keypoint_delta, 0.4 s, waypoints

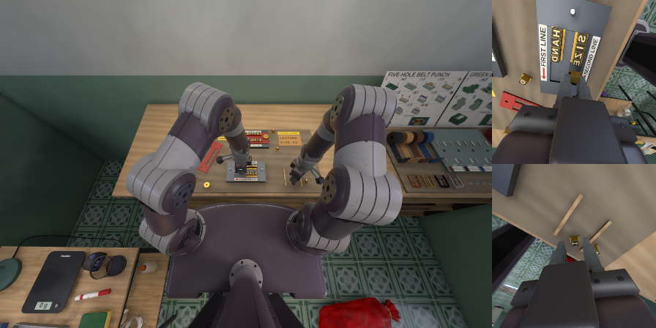R 237 725 311, 0 100 0, 68 0 73, 34. L -22 715 344, 0 100 0, 0 0 -100, 15. Base. Head 0 62. Camera 794, 0 88 47, 100 0 0

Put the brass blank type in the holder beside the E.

R500502500 L500505500500499505500499494 B500500500 E500499
